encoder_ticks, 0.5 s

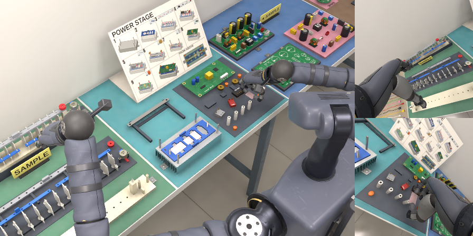R joints 53 70 -55 119 53 -71 44, 515 -317 88, -1 -6 -100, 100 6 -1, 17, tips 17 24 107, 17 68 108, 7 44 65, -10 41 58, -21 40 52. L joints 98 67 -59 93 74 -97 30, 540 420 353, 0 0 -100, -99 -17 0, 96, tips 15 12 123, 21 -106 124, 4 -106 125, -13 -107 122, -28 -104 102. Torso joints 628. Base. Camera -208 688 1333, 49 -44 -75, -65 -76 1
2653,2844,1424,3401,2648,1246,2543,17,17,24,107,17,68,108,7,44,65,-10,41,58,-21,40,52,3165,2808,1373,3111,2890,943,2394,96,15,12,123,21,-106,124,4,-106,125,-13,-107,122,-28,-104,102,628,0,0,2048

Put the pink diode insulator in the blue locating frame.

2747,2596,1347,3404,2530,1001,2664,2,17,26,105,18,64,106,7,45,65,-10,42,57,-21,41,52,3165,2808,1374,3112,2890,944,2394,96,15,12,123,21,-106,124,4,-106,125,-13,-107,122,-28,-104,102,628,0,0,2048
